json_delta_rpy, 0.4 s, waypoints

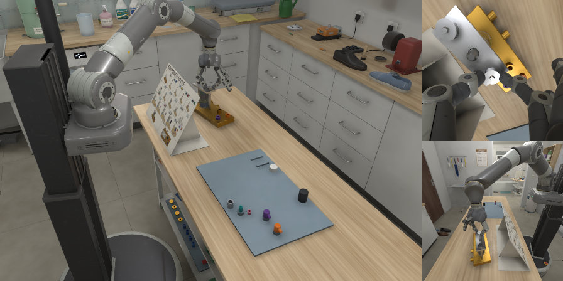R 532 534 173, 0 1 -100, 96 -27 0, 22, tips 0 -24 176, 30 101 174, 0 21 178, -30 104 173. Base. Camera 268 -1061 936, 14 81 -57, 99 -17 0

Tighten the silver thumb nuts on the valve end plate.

{"arm": {"position": {"x": -1.2, "y": -1.0, "z": -0.6}, "rotation": {"roll": 0.0, "pitch": 0.1, "yaw": -50.1}, "grip": 0.04, "thumb": {"thumb_x": 0.0, "thumb_y": 6.2, "thumb_z": -2.2}, "index": {"index_x": 0.0, "index_y": -2.7, "index_z": 0.7}, "middle": {"middle_x": 0.0, "middle_y": -9.5, "middle_z": -3.2}, "ring": {"ring_x": 0.0, "ring_y": 6.0, "ring_z": -4.0}}, "base": {"forward": -0.1, "left": 0.0, "turn_left": 0.0}}
